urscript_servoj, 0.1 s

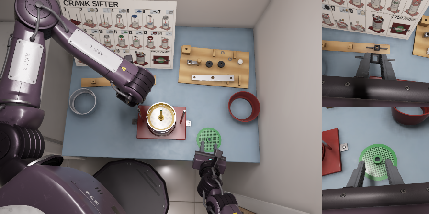R joints 69 41 -126 102 8 -30 -96, 478 -62 57, 56 43 -71, 60 -80 -1, 40. L joints 95 48 -121 121 -83 -38 38, 427 292 181, 35 40 -85, 76 -65 1, 19. Torso joints 906. Base. Camera 272 -22 1109, 16 18 -97, 75 -66 0
servoj([1.2024, 0.7073, -2.2045, 1.7724, 0.1459, -0.5205, -1.6690]) # right
rq_move(163) # right
servoj([1.6543, 0.8301, -2.1085, 2.1089, -1.4527, -0.6615, 0.6607]) # left
rq_move(210) # left
set_torso([0.906])
set_base([0.000, 0.000, 0.0000])

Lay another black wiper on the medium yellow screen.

servoj([1.1768, 0.7078, -2.1818, 1.7501, 0.1448, -0.5085, -1.6837]) # right
servoj([1.8493, 0.6108, -2.1852, 2.1323, -1.4726, -0.4474, 0.8265]) # left
rq_move(255) # left
set_base([0.000, 0.000, 0.0001])
